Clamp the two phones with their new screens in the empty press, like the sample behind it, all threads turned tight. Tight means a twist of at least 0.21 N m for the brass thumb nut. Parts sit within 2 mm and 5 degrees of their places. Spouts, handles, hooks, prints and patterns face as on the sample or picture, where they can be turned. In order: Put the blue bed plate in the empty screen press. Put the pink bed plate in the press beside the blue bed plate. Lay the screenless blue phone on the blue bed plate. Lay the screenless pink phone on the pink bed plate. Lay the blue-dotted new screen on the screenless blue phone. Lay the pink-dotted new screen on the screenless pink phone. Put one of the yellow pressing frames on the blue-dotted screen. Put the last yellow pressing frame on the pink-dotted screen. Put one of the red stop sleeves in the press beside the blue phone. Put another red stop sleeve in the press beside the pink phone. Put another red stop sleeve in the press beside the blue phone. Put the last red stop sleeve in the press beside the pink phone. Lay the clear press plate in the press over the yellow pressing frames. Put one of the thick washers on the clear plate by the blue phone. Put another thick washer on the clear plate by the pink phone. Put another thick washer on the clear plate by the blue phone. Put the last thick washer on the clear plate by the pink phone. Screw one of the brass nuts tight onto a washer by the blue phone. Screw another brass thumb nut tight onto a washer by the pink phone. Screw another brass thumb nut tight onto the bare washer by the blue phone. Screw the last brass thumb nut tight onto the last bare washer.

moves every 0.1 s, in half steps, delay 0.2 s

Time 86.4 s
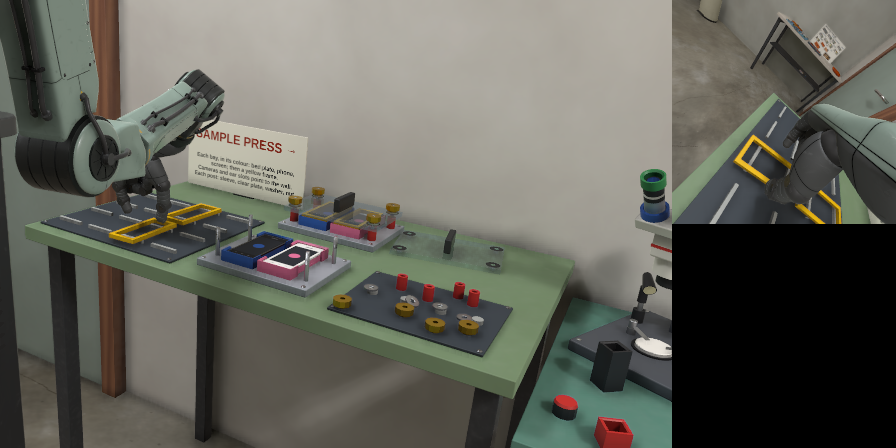C518 R415594538503600508409500542040t520515649i519597650m508552589r486549579e420547443

R500528500
R498528500
R498524500
R500516500
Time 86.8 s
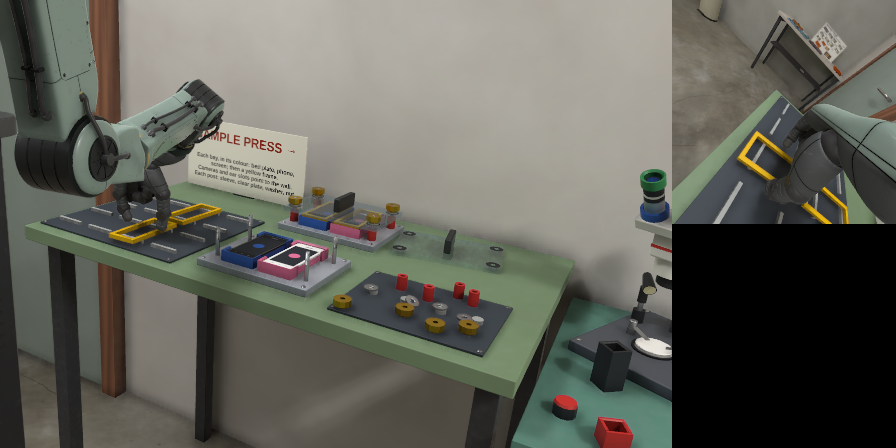C518 R415599538503600508409500542040t520515649i519597650m508552589r486549579e420547442

hold
hold
Rt499502500i500498500
R500500500t499505500i500495500
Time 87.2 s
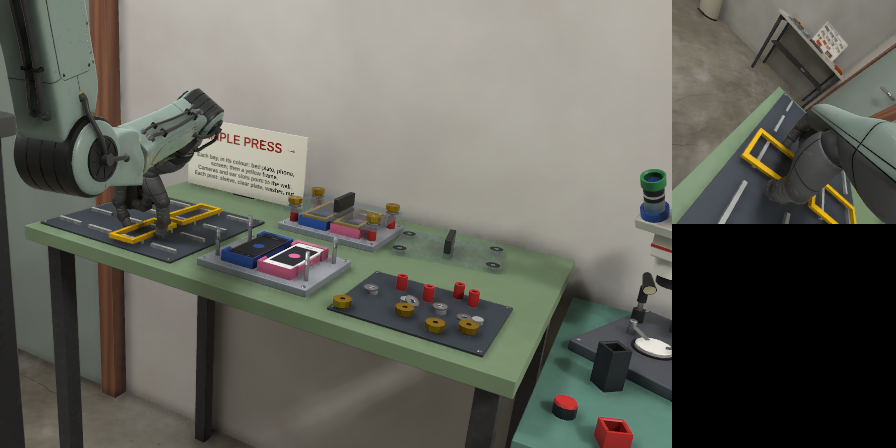C518 R415602538503600508409499542040t520515649i519597650m508552589r486549579e420547442

Rt500505500
Rt500504500i500495500
Rt500501500i500498500
Rt501505499i501494499m500500499r500500499
Rt501509499i501491499m500500496r500500496
Rt501510499i501490499
Rt500511499i501489499m500500496r500500496
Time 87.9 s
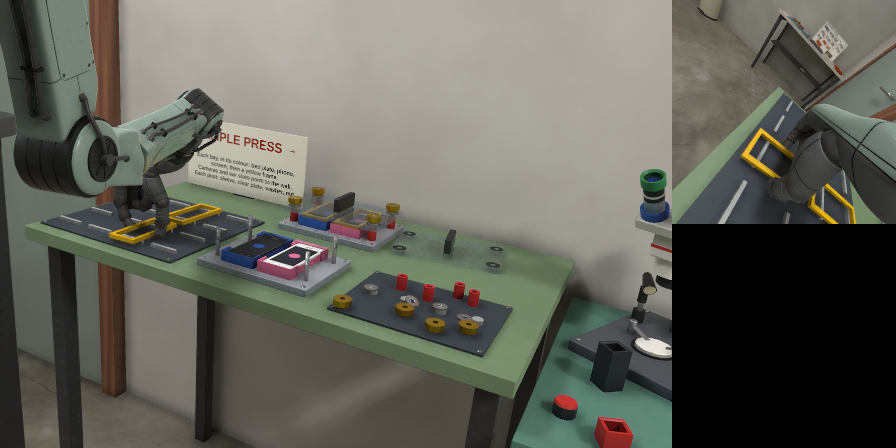C518 R415602538503600508409500542035t519519649i519593650m508552589r486549579e420547442

Rm500500496r500500497
Rm500500496r500501497
Rm500500496r500501497
hold
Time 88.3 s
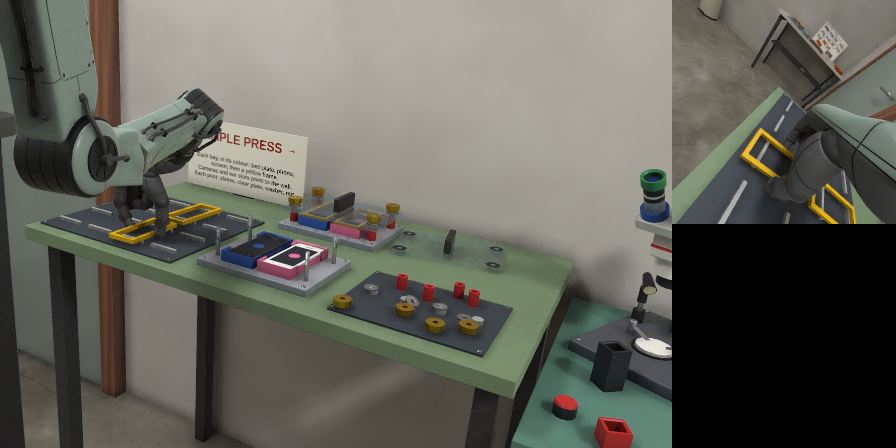C518 R415602538503600508409500542034t519519649i519591650m508552584r486549574e420547442

R500498500m500500496r500501497
R500486500
R500472500m500501497r500501497
R504466498
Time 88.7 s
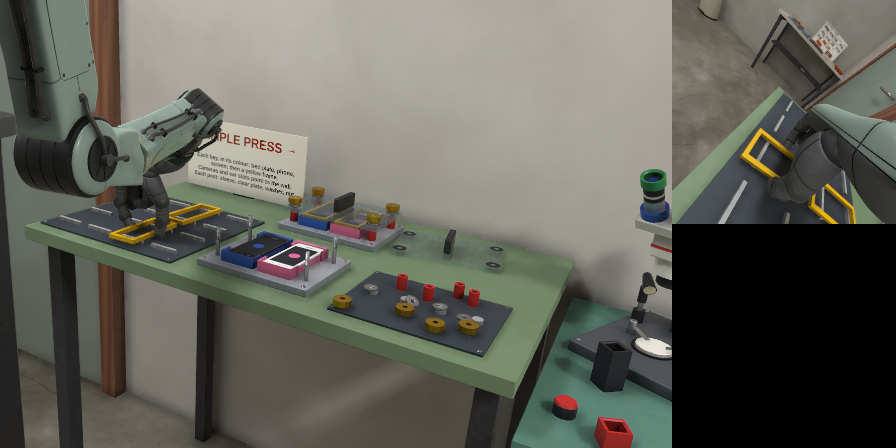C518 R415602538503600508409500542034t519519649i519591650m508553579r486550571e420547442

R512464497
R525466491
R541470486
R564470479500502500500
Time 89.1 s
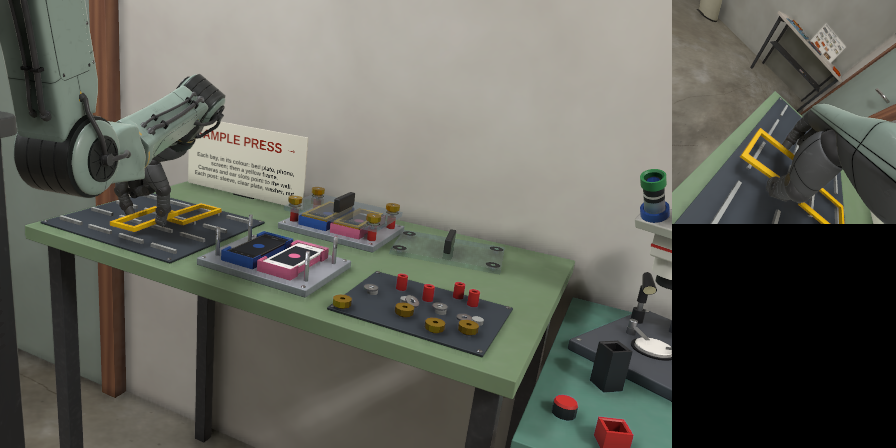C518 R416594537503600509409499542034t519519649i519591650m508554577r486551568e420547442

R582472475
R591474470498502500500
R597478469
R599484469498502498500
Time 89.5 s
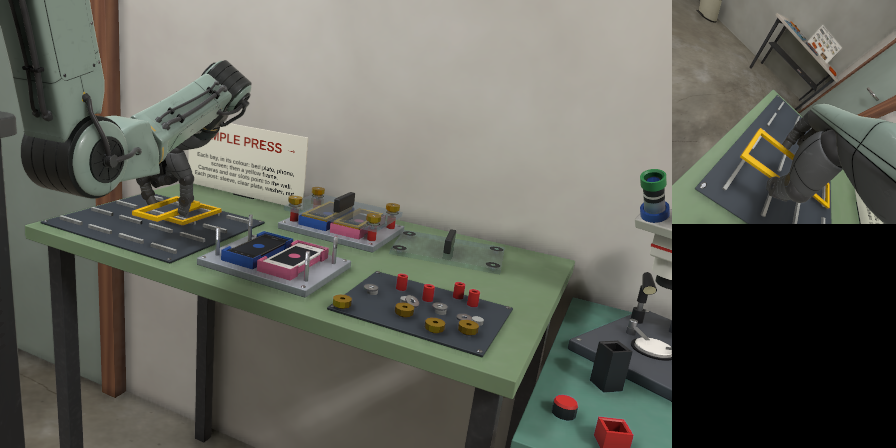C518 R429588533503600509410499543034t519519649i519591650m508554577r486551568e423546442

R597490467
R597494467
R595500469498502498500
R582506473
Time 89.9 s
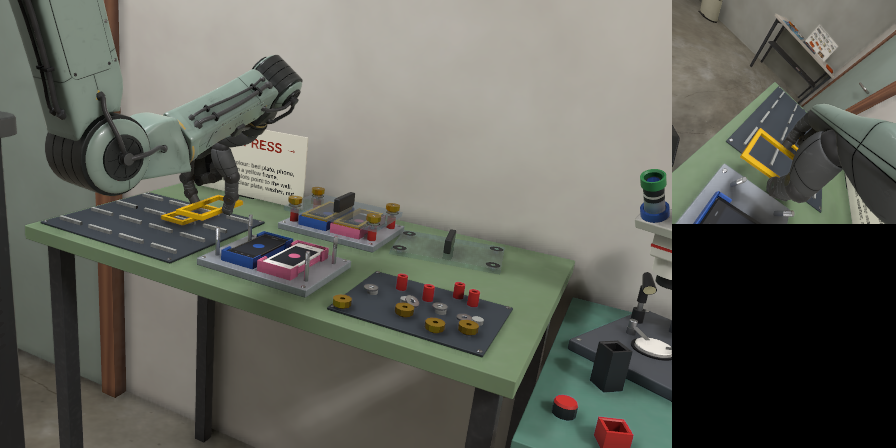C518 R454584525503600509410499544034t519519649i519591650m508554577r486551568e431545446

R564514479500502498500
R541528487
R521540494
R508538497
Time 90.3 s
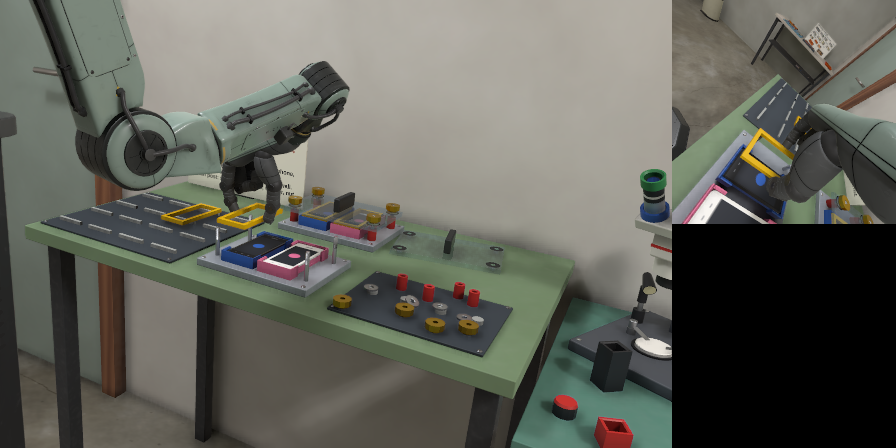C518 R470586520503600509411499545034t519519649i519591650m508554577r486551568e437543447

R502530500
R500518500
R498508500
R498504500500500500500
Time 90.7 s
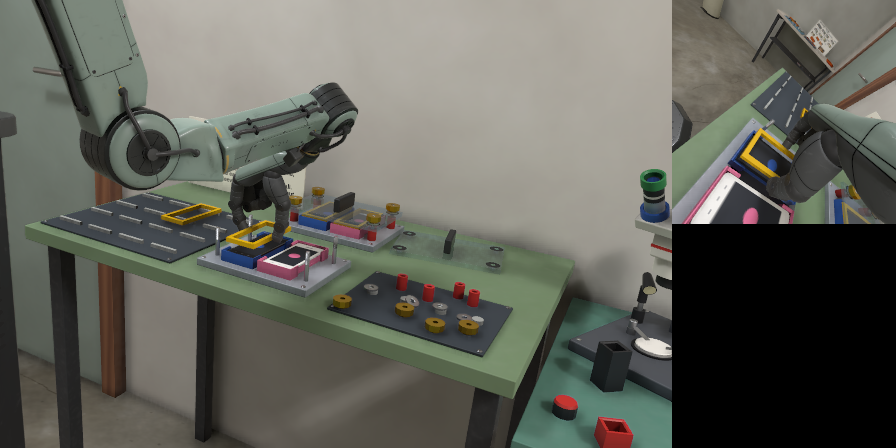C518 R472594520504600508411499545034t519519649i519591650m508554577r486551568e437543447

hold
hold
hold
hold
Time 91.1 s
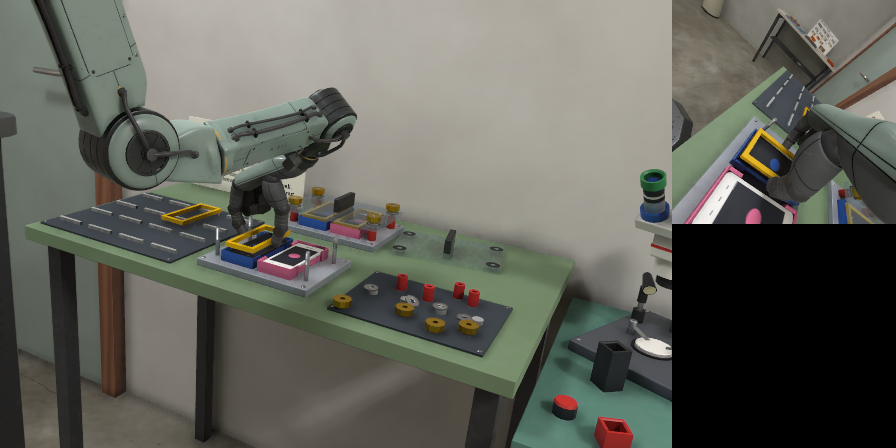C518 R472595520504600508411499545034t519519649i519591650m508554577r486551568e437543447

R500506500
R500512500498502500500
R500514500
R500512500
hold
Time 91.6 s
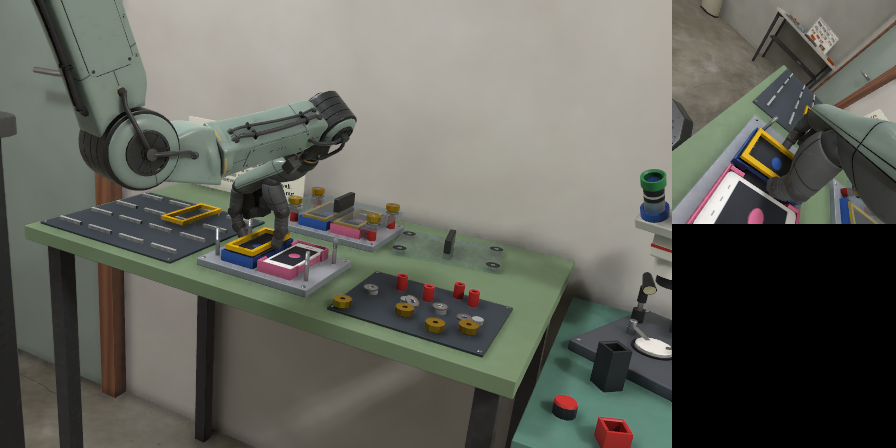C518 R472597520504600507411500546034t519519649i519591650m508554577r486551568e437543447

hold
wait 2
R498500502t501506499i501495499
R496500502t499500500i500499500
Rt500499500i500501500
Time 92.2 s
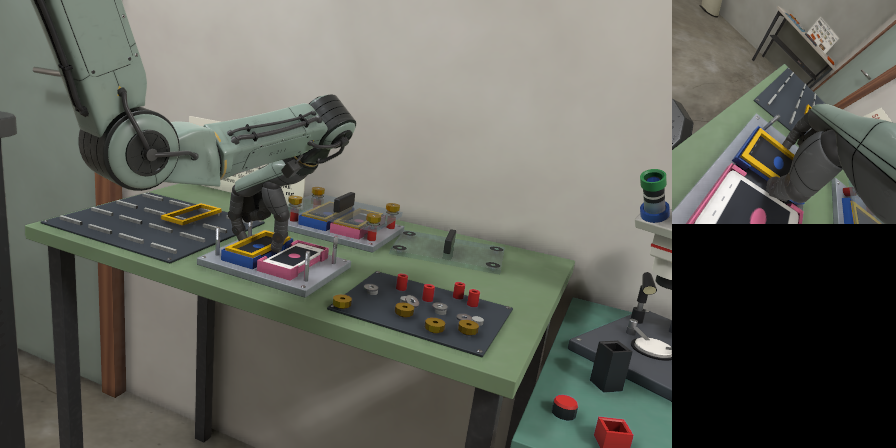C518 R472598520504600507411500546034t519519649i519591650m508554577r486551568e437544447

R498498500
R498482500t501500500i500502500
R498464502t500499500
R498450504t500496500i500504500
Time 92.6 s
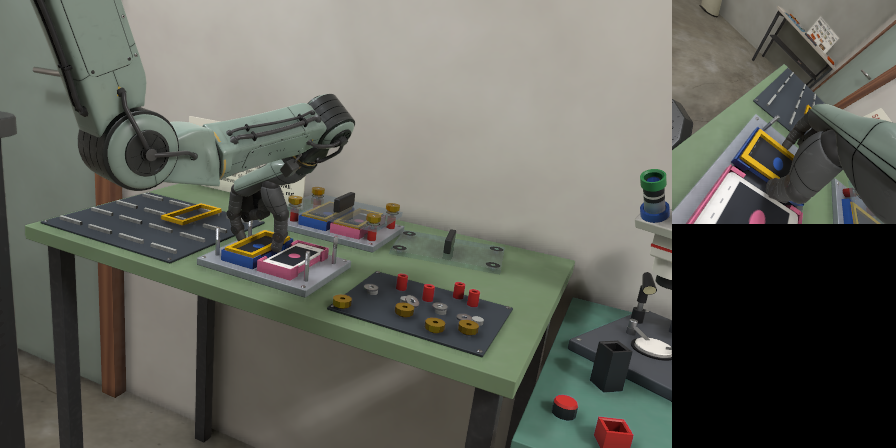C518 R471597520504600507411500546037t519517649i519592650m508554577r486551568e437544447

R495448507t500497500i500504500m500499503r500499502
R486460516502500500500t500499500m500499507r500499506
R475476529504500500500m500500507r500497508
R459488551506500497500m500500507r500498508
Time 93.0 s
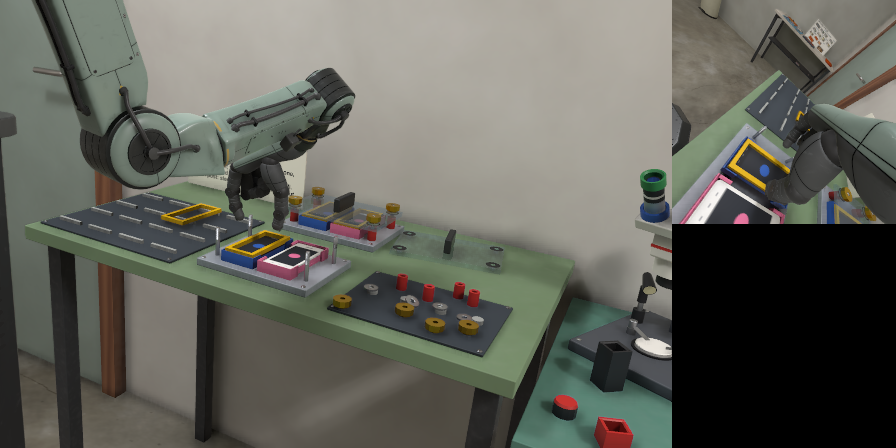C518 R470586521504600508411500546041t519514649i519596650m508553578r486550569e437543448

R445494568506500497500m500500506r500499506
R438500577506502497500m500500505
R434506580508502495500
R434514578510500495500
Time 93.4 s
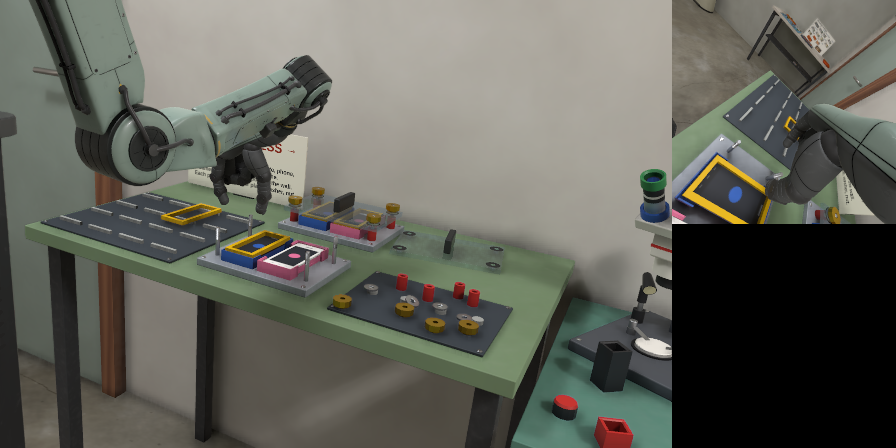C518 R460584534506599512411500546041t519515649i519597650m508552587r486548578e435543450

R434518580510500497500
R434520580510502497500m500500501
R436524579510502497500
R440526573510502497500
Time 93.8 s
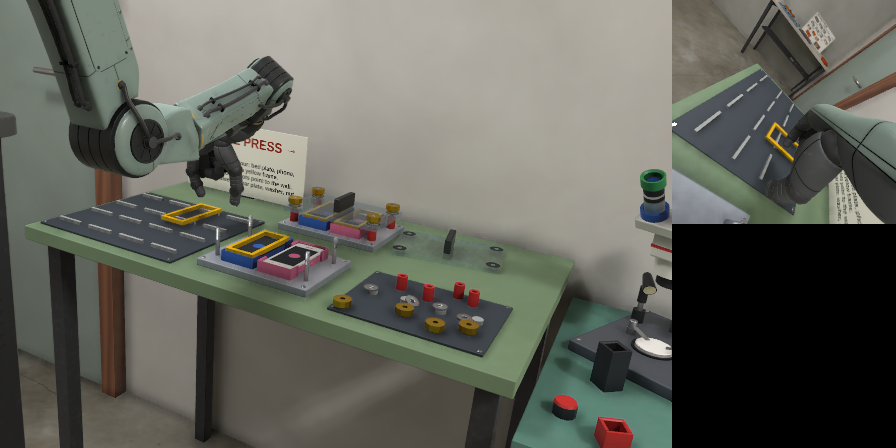C518 R445587551509598517412500547041t519515649i519597650m508553589r486548579e431542456

R447524564508500497500
R465520544506500497500
R481518524
R491512511
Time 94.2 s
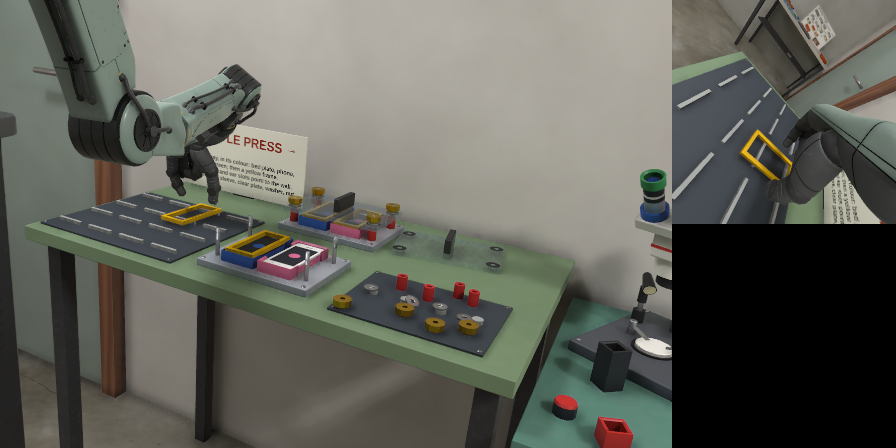C518 R433592567512597521412501548041t519515649i519597650m508553590r486548579e428541462

R496504504
hold
R500500500502500500500
hold
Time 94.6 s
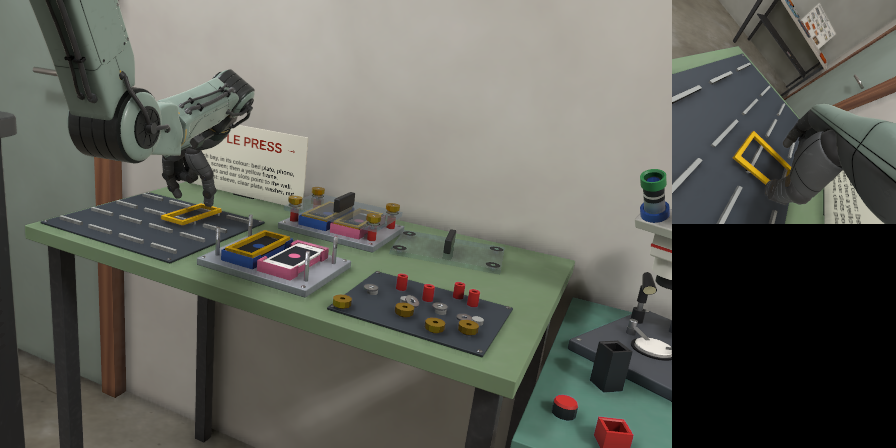C518 R431594569512597522412500548041t519515649i519597650m508553590r486548579e427540464

hold
hold
R500512500
R500524500
R500530500500500502500
